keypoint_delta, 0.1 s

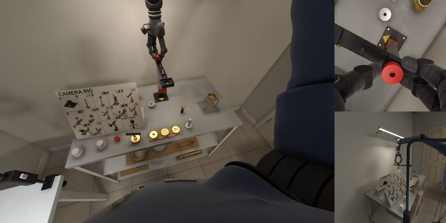R -56 316 672, 1 100 -1, -65 1 76, 28, tips 0 -25 176, 15 26 178, -15 25 178. Base. Camera 659, 0 78 62, 100 0 0

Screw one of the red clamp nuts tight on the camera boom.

R500499500519501514483501488t500495500i500501500m500504500 B500500500
